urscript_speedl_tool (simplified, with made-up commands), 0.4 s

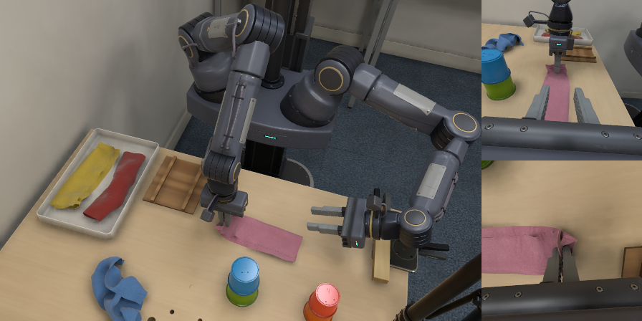R 16 963 600, 7 100 -2, -95 7 31, 3. L 226 853 546, -89 34 29, 31 0 95, 36. Base. Camera 988, 4 76 64, 100 -6 0

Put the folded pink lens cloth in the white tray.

right: speedl(in_tool([0.001, -0.023, -0.070, 0.00, 0.00, 0.00]), a=5)
right: rq_move(247)
left: speedl(in_tool([0.000, 0.000, 0.000, 0.00, 0.00, 0.00]), a=5)
left: rq_move(171)
set_base([0.000, 0.000, 0.000])
